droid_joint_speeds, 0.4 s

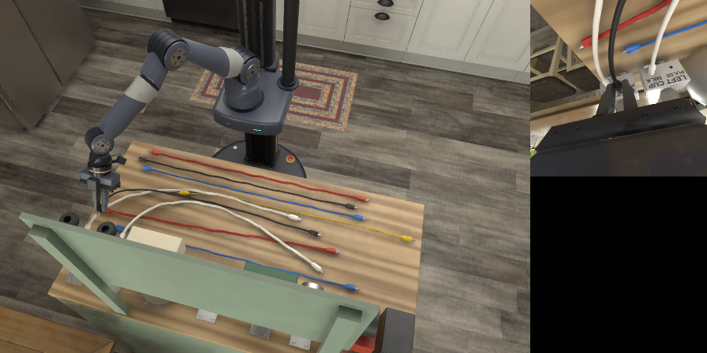R joints 29 54 58 23 40 -42, 686 -284 110, 55 -1 -84, 2 100 0, 16. Torso joints 578. Base. Camera 1176 400 1288, -52 -15 -84, -26 97 -1

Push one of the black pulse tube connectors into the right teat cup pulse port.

[-0.02, 0.12, -0.23, -0.05, 0.12, 0.05, 1.00, 0.000, 0.000, 0.000, 0.000]
